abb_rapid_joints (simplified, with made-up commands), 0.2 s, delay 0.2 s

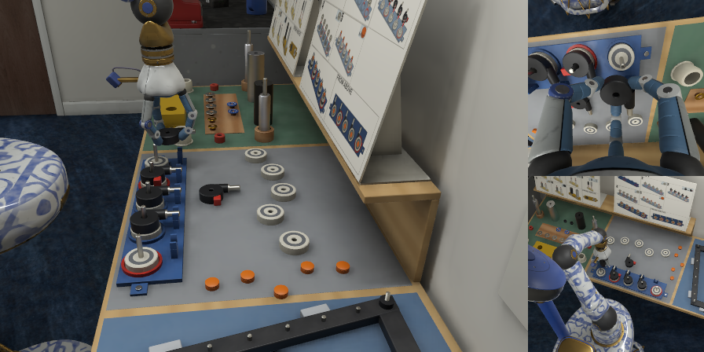R joints -73 32 -58 121 -143 -47 118, 409 165 91, 2 0 -100, 58 81 1, 40, tips 0 -27 146, 24 14 146, -25 15 146. Torso joints 503. Base. Camera 490 -719 479, 12 86 -49, 99 -13 1
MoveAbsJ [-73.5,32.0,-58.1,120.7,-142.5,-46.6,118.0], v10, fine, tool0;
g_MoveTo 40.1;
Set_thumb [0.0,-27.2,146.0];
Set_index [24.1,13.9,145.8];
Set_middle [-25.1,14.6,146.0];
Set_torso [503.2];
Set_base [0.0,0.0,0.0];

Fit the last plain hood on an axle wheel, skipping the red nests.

MoveAbsJ [-79.6,30.1,-59.4,124.8,-143.1,-44.7,121.7], v150, fine, tool0;
g_MoveTo 25.1;
Set_thumb [0.0,-11.6,139.6];
Set_index [4.9,3.0,136.3];
Set_middle [-5.9,2.9,137.0];
